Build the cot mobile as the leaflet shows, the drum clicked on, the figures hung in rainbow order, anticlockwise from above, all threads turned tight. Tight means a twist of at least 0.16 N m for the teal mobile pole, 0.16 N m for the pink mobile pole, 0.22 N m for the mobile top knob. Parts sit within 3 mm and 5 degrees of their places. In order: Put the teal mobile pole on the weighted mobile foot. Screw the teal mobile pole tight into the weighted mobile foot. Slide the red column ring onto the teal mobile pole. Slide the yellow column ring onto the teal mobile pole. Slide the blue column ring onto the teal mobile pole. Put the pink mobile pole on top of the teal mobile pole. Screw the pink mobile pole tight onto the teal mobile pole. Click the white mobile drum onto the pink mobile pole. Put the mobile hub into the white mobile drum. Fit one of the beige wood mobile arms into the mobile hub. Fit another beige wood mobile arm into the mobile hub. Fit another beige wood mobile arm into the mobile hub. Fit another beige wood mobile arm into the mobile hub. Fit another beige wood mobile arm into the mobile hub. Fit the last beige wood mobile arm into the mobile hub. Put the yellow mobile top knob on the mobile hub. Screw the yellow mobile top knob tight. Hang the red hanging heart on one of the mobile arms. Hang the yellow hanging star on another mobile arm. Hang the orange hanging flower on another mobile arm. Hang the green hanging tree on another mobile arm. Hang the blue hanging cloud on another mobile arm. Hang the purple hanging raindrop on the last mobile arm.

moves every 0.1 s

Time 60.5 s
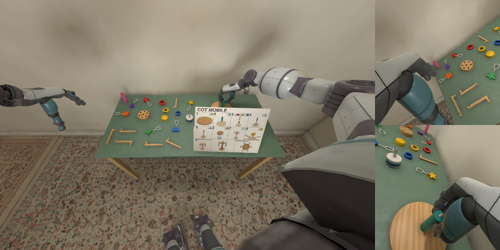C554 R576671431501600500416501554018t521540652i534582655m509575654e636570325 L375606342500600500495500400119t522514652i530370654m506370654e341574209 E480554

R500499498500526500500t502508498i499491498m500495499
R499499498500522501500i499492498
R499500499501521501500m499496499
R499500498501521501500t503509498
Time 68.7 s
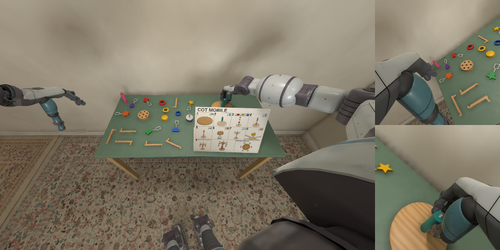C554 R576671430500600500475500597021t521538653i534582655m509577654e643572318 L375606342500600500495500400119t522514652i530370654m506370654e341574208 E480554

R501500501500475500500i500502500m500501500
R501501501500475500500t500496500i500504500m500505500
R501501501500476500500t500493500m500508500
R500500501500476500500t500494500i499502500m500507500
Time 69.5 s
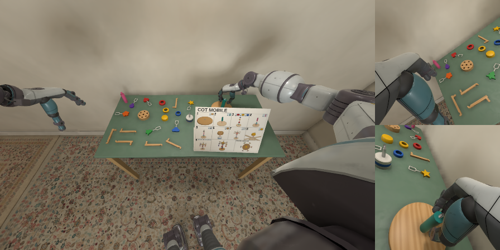C554 R576670431501600501417500555034t521531653i534586655m509586654e637578321 L375606342500600500495500400119t522514652i530370654m506370654e341574208 E480554

R500502501499458500500t500505500i500494499m500496500
R500501502499452499500t500505500i500494500m500495500
R498501502500448499500t500505500i500499500m500495500
R498501502500450499500t500501500i500499500m500499500
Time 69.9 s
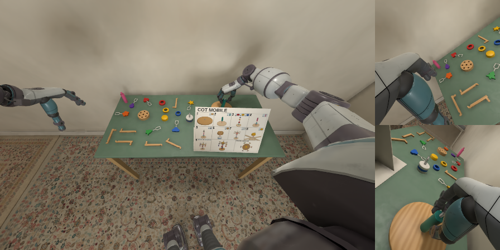C554 R576671431499600501400499494025t521536653i534582655m509580655e619586332 L375606342500600500495500400119t522514652i530370654m506370654e341574208 E480554

R499500501499467498500t500502499i499497499m500500499
R500498500498486498500t501505498i499495499m500499499
R502499499t501510497i499494498m500496498
Rt501505499i500496499m500498500
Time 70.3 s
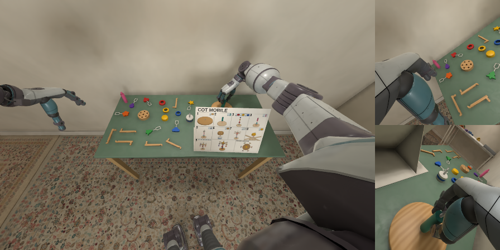C554 R575671432499600500406499465021t521539652i533581655m509579653e606586340 L375607342500600500495500400119t522514652i530370654m506370654e341574208 E480554

R501499500500500499500t501502500
R501499500500511499500t501504499i500496499
R502500499500530499500t501503499
R504499498500545500500e563502459
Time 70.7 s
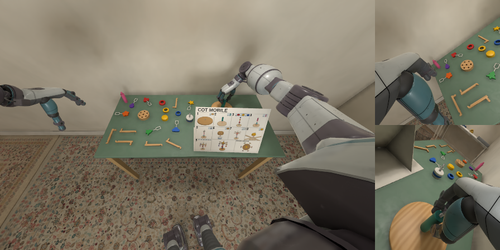C554 R576671431501600500402501482020t521539652i534581654m509578654e613586336 L375607342500600500495500400119t522514652i530370654m506370654e342574208 E480554

R504499497501550501500t502504499e564495457
R503499497501548501500t502505499i499495499m500499499
R501499498501543501500t502506499i498493499m500497499
R500500499501538501500i498492498m500496498
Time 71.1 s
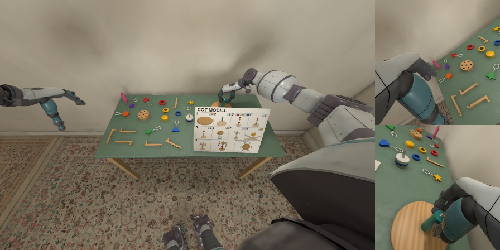C554 R576671431502600499411502546019t522541652i534582655m509579654e633583322 L375606342500600500495500400119t522514652i530370654m506370654e341574208 E480554

R500500499501534501500t501506499
R501499499502531501500t501507498
R501500499501528501500
R500500499501527500500t501507498e509502489
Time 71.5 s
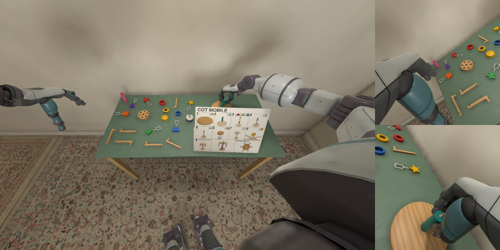C554 R576671430501600499439501579019t522540652i534581655m509577653e641578316 L375606342500600500495500400119t522514652i530370654m506370654e341574208 E480554

R500500499501528500500t500503500i500497500m500499500e504516486
R500500498501530500500t500499500i500499500m500501500
R501500499501516500500i500501500
R500501500500494500500t500499500m500501500
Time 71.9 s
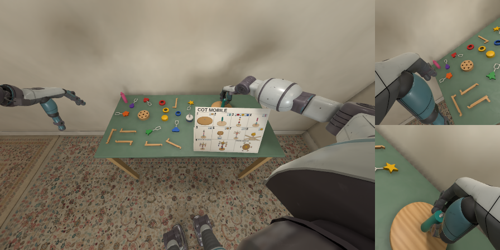C554 R576671430500600500470500595021t521539652i534582655m509579653e642583313 L375607342500600500495500400119t522514652i530370654m506370654e341574209 E480554

R501500502500477500500t500499500i499501500m500501500
R501500502500472500500t500498500i500501500m500502500
R500500502500471500500t500496500i500503499m500504500
R500500501500471500500i500503499m500503500
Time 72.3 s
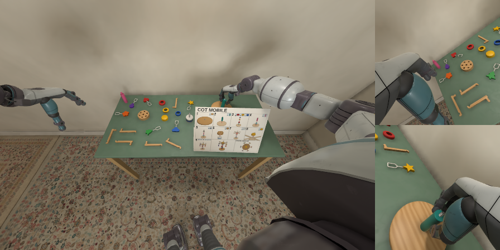C554 R576671430501600500439501579026t521537652i534585655m509581653e641582315 L375607342500600500495500400119t522514652i530370654m506370654e341574208 E480554

R499499501500470501500t500498501i499500499m500502501
R500499501500467501500t500503501i500496500m500497501
R499500502499464500500i500493501
R499501502499462500500i500497500m500496500
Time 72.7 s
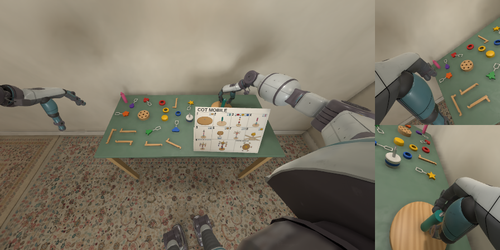C554 R576671431500600501414500550026t521536653i534584654m509581654e633587320 L375607342500600500495500400119t522514652i530370654m506370654e341574209 E480554

R498501502499457500500i500500499m500501500
R499501502500452499500t500505498i499499498m500499499
R498499501500461499500t501509497i499496499m500497499
R499499500499480499500t501509497m500496498
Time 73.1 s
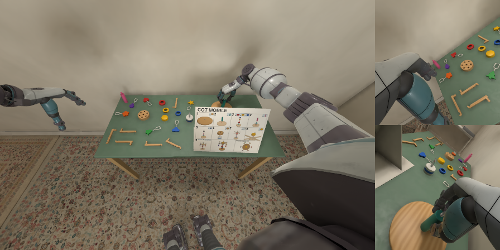C554 R576671431499600502401500487021t522540653i533583654m509579654e615590333 L375607342500600500495500400119t522514652i530370654m506370654e341574208 E480554

R500499500t500509498i500496500m500497499
Ri500495499
R500499499499500499500t500507498i500496499
Rt500505499m500498500
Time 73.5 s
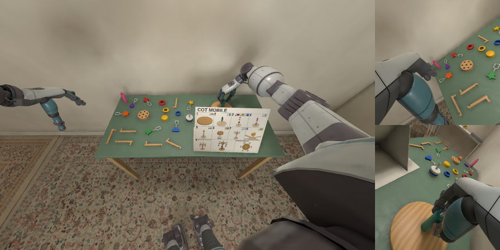C554 R576671432500600501402500482019t522541653i534583654m509578653e612589335 L375606342500600500495500400119t522514652i530370654m506370654e341574208 E480554

hold
R500499500500504499500t501508498i499496499
R501500499500520500500t501506498i499497499e528501482
R501500499500536500500t501507498
